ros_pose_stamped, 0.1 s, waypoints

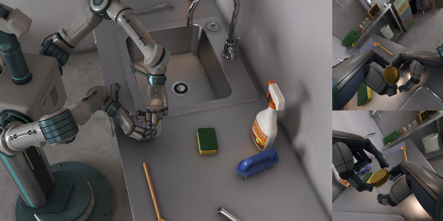R 513 0 45, 90 29 -34, 31 -95 0, 56, tips 17 12 123, 21 83 123, 4 83 123, -13 82 119, -28 80 106. L 514 1 92, 0 0 -100, -19 98 0, 61, tips 15 -11 122, 24 -88 123, 6 -87 123, -9 -31 78, -18 -32 70. Camera 711 -818 1221, -11 60 -79, 98 20 2
right_pose: {position: {x: 0.5129, y: 0.0005, z: 0.0453}, orientation: {x: -0.807, y: -0.129, z: -0.569, w: 0.090}}
right_gripper: {position: 0.0563}
right_thumb: {thumb_x: 0.0169, thumb_y: 0.0116, thumb_z: 0.1226}
right_index: {index_x: 0.0206, index_y: 0.0829, index_z: 0.1230}
right_middle: {middle_x: 0.0039, middle_y: 0.0829, middle_z: 0.1227}
right_ring: {ring_x: -0.0128, ring_y: 0.0825, ring_z: 0.1193}
right_little: {little_x: -0.0278, little_y: 0.0801, little_z: 0.1063}
left_pose: {position: {x: 0.5144, y: 0.0009, z: 0.0923}, orientation: {x: 0.097, y: -0.995, z: 0.001, w: 0.001}}
left_gripper: {position: 0.0609}
left_thumb: {thumb_x: 0.0151, thumb_y: -0.0114, thumb_z: 0.1221}
left_index: {index_x: 0.0236, index_y: -0.0882, index_z: 0.1230}
left_middle: {middle_x: 0.0064, middle_y: -0.0865, middle_z: 0.1227}
left_ring: {ring_x: -0.0086, ring_y: -0.0313, ring_z: 0.0777}
left_little: {little_x: -0.0184, little_y: -0.0322, little_z: 0.0700}

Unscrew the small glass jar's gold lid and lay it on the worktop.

right_pose: {position: {x: 0.5126, y: -0.0004, z: 0.0423}, orientation: {x: -0.811, y: -0.129, z: -0.563, w: 0.091}}
right_gripper: {position: 0.0424}
right_thumb: {thumb_x: 0.0149, thumb_y: 0.0436, thumb_z: 0.1136}
right_index: {index_x: 0.0201, index_y: 0.0682, index_z: 0.1222}
right_middle: {middle_x: 0.0042, middle_y: 0.0711, middle_z: 0.1208}
right_ring: {ring_x: -0.0122, ring_y: 0.0787, ring_z: 0.1196}
right_little: {little_x: -0.0279, little_y: 0.0802, little_z: 0.1063}
left_pose: {position: {x: 0.5143, y: 0.0010, z: 0.0833}, orientation: {x: 0.097, y: -0.995, z: 0.000, w: 0.002}}
left_gripper: {position: 0.0562}
left_thumb: {thumb_x: 0.0151, thumb_y: -0.0118, thumb_z: 0.1223}
left_index: {index_x: 0.0236, index_y: -0.0842, index_z: 0.1230}
left_middle: {middle_x: 0.0064, middle_y: -0.0825, middle_z: 0.1227}
left_ring: {ring_x: -0.0086, ring_y: -0.0312, ring_z: 0.0773}
left_little: {little_x: -0.0175, little_y: -0.0322, little_z: 0.0705}
